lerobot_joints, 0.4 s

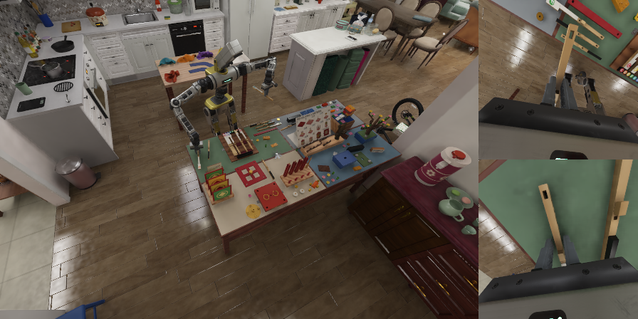R joints 75 82 -110 87 90 -56 -146, 346 -514 17, 0 0 -100, 48 88 0, 21. L joints 109 69 -94 123 103 -98 55, 350 271 283, 0 0 -100, 0 -100 0, 11. Torso joints 456. Base. Camera 1416 -962 1407, -45 40 -80, 63 77 3
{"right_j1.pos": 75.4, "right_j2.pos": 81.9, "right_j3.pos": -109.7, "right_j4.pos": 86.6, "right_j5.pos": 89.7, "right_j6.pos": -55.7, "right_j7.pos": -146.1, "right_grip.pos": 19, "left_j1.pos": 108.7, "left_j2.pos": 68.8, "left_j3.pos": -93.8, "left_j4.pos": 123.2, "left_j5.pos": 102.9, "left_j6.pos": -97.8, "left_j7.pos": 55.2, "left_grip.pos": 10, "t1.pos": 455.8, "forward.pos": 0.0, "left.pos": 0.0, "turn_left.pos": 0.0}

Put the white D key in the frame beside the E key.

{"right_j1.pos": 75.3, "right_j2.pos": 81.9, "right_j3.pos": -109.6, "right_j4.pos": 86.6, "right_j5.pos": 89.7, "right_j6.pos": -55.7, "right_j7.pos": -146.0, "right_grip.pos": 0, "left_j1.pos": 108.7, "left_j2.pos": 68.8, "left_j3.pos": -93.8, "left_j4.pos": 123.2, "left_j5.pos": 103.0, "left_j6.pos": -97.8, "left_j7.pos": 55.2, "left_grip.pos": 0, "t1.pos": 455.8, "forward.pos": 0.0, "left.pos": 0.0, "turn_left.pos": 0.0}
